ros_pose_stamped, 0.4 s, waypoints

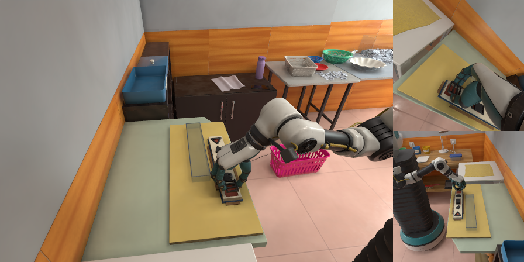R 479 -330 910, 1 0 -100, 99 -16 0, 29, tips 15 23 124, 24 67 125, 7 68 125, -10 42 56, -22 41 51. Base. Camera 667 31 1371, -21 -79 -58, -96 27 -2
pose: {position: {x: 0.4792, y: -0.3298, z: 0.9097}, orientation: {x: 0.763, y: 0.647, z: 0.003, w: 0.001}}
gripper: {position: 0.0294}
thumb: {thumb_x: 0.0153, thumb_y: 0.0231, thumb_z: 0.1244}
index: {index_x: 0.0238, index_y: 0.0671, index_z: 0.1253}
middle: {middle_x: 0.0066, middle_y: 0.0678, middle_z: 0.1251}
ring: {ring_x: -0.0100, ring_y: 0.0425, ring_z: 0.0561}
little: {little_x: -0.0217, little_y: 0.0414, little_z: 0.0510}
base: {forward: 0.0000, left: 0.0000, turn_left: 0.000}

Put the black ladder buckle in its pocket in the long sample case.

pose: {position: {x: 0.4767, y: -0.3312, z: 0.9037}, orientation: {x: 0.773, y: 0.635, z: 0.003, w: 0.000}}
gripper: {position: 0.0148}
thumb: {thumb_x: 0.0157, thumb_y: 0.0366, thumb_z: 0.1217}
index: {index_x: 0.0227, index_y: 0.0609, index_z: 0.1237}
middle: {middle_x: 0.0063, middle_y: 0.0619, middle_z: 0.1232}
ring: {ring_x: -0.0101, ring_y: 0.0428, ring_z: 0.0560}
little: {little_x: -0.0206, little_y: 0.0397, little_z: 0.0525}
base: {forward: -0.0001, left: 0.0002, turn_left: 0.000}
